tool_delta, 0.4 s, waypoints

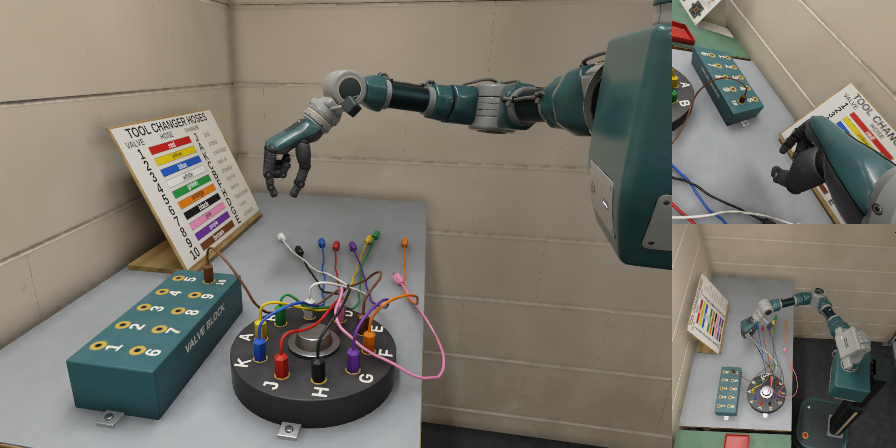R -97 225 863, -10 99 -4, -94 -10 -31, 12, tips 15 28 124, 15 66 126, 6 44 73, -10 41 66, -21 39 59. Base. Camera 404, 0 32 95, 100 -1 0

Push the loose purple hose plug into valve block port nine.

R446396516511449503501t501500500i499500499m500500500r500500499l500500499 B500500500
